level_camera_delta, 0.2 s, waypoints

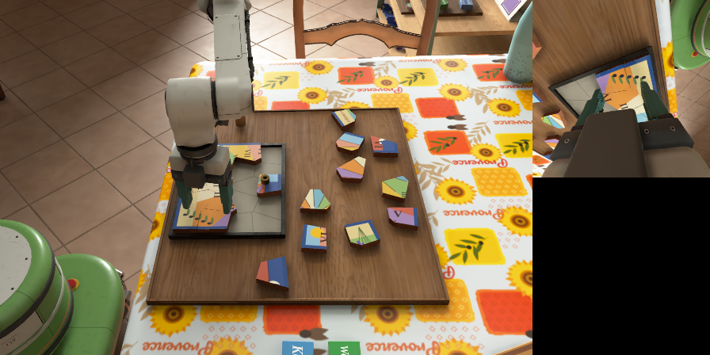R -141 700 700, 0 100 0, -98 0 21, 67. Base. Camera 759, -3 68 74, 100 4 0

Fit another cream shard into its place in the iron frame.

R535498458500491500500
